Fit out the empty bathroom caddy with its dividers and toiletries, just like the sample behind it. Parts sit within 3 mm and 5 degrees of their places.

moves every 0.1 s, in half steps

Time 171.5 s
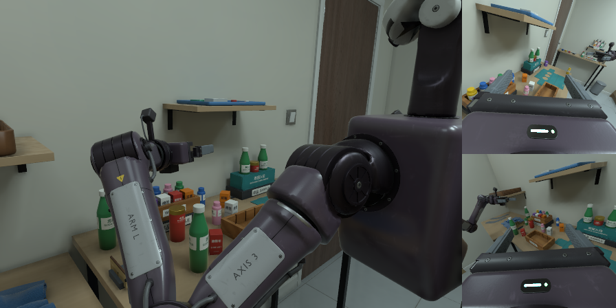C512 R606534488400507500500509600110e693569426 L475533433539508592592487462110e484571319

R502498498 L502498498
B501497502
B502488505
R502500500 B505477511
L508498503 B507465516
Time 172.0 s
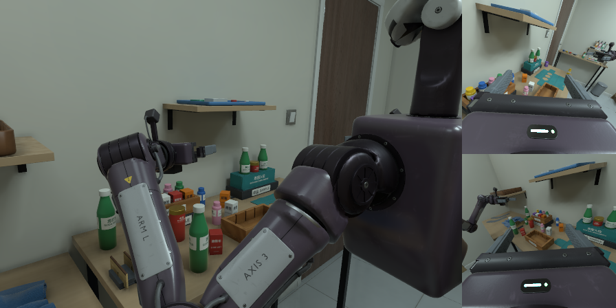C512 R608533492400507497498509600110e696569431 L477533433537508593592487464110e488571320

B509456521
B511448524
B513443526
B513440528
B513439529
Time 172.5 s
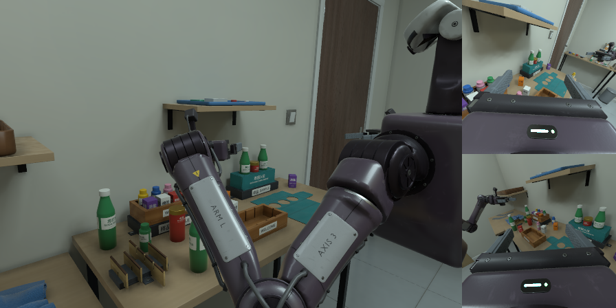C512 R618534515401507488488509599110e711569460 L494533444528508596596487473110e514571330

B513441528
B512444526
B511450524
B509457521
B507467516
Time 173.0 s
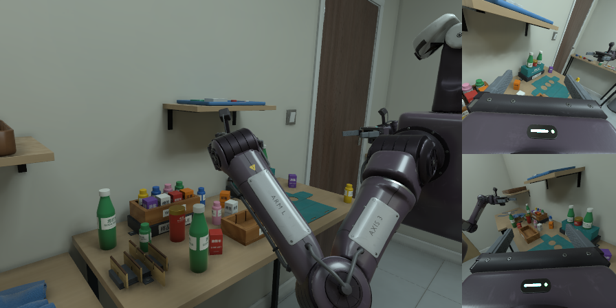C512 R626534537403507478479510597110e723569491 L509533454519508598598487482110e540571343

B505477510
B502489505
hold
hold
hold
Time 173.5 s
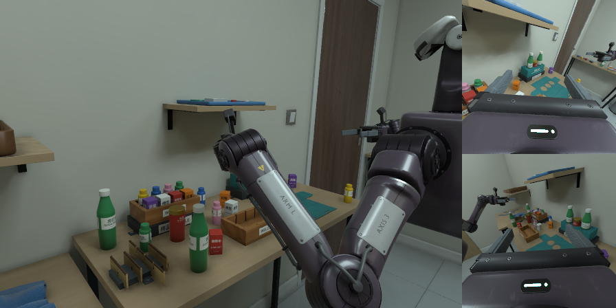C512 R626533538403507477478509597110e725569498 L510533454517508598598487484110e545571346

hold
hold
hold
hold
hold
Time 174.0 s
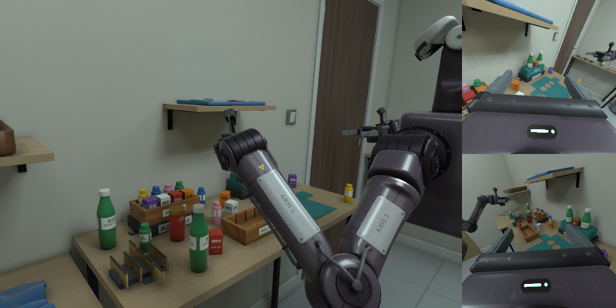C512 R626534539403507477478509597110e725569498 L510533455517508598598487484110e545571346

hold
hold
R502494498 L502494498
R502484498e500484502 L502484498e498484500
R502470498e500468500 L502470498e500468500
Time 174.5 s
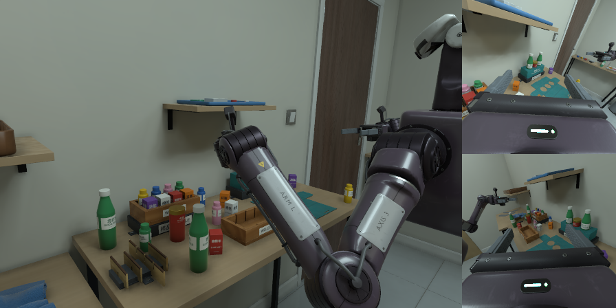C512 R626531539403507477478509597110e725568498 L510531455517508598598487484110e545570346

R502458498e500458502 L502458498e500458500
R502450498e499454506 L502450498e494454501
R502450498e501454506 L502450498e494454501
R502456500e500458502 L502456498e496458501
R502460498e500460502 L502460498e498460500
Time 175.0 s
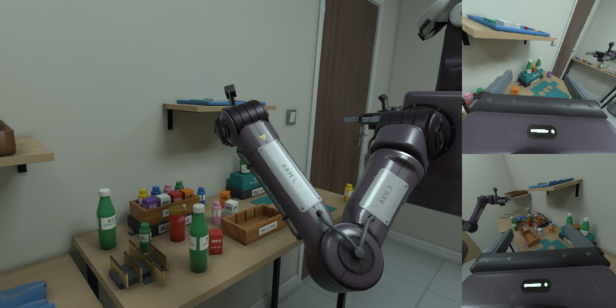C512 R626519539403507477478509597110e725556499 L510518455517508598598487484110e544558346

R502460498e500460502 L502460500e498460500
R502460498e500460502 L502460498e498460500
R502460498e498460502 L502460498e498462502
R502460498e498460500 L502460498e500460502
R502460498e500458500 L502460498e500458500
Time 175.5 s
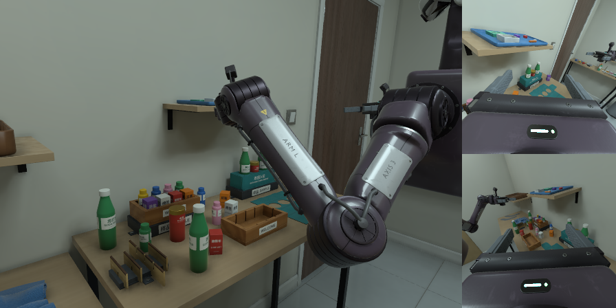C512 R626508539403507477478509597110e725545499 L510507455517508598598487484110e544547346

R502460498e500458500 L502460498e500458498
R502464498e500460500 L502464498e502460500
R502474498e501464496 L502474498e504466499
hold
hold
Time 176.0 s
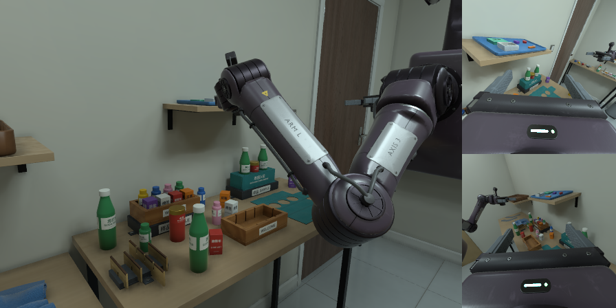C512 R626502539403507477478509597110e725536498 L510501455517508598598487484110e545538346

hold
hold
R502496498 L502496498
L501496496500500500460
L493494493496496501460
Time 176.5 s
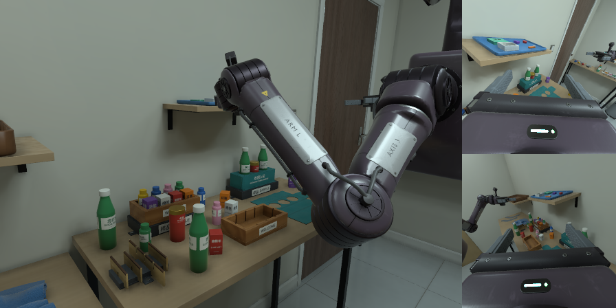C512 R626501539403507477478509597110e725536498 L510501455517508598598487484110e545539346

L480492488492492499460
L461510481486488498500
L442536473477482497460
L433556466473476495460
L429566463473474497460
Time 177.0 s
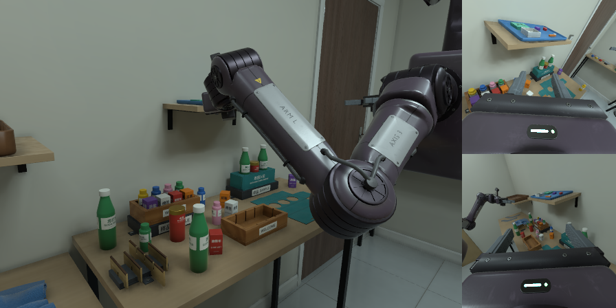C512 R626501539403507477478509597110e725536498 L496510448502527596598482503046e543533342

L427572463471476498469
L429578463471476496500
L429582463471476496500
L429584463471476496500
L433584462471476498500
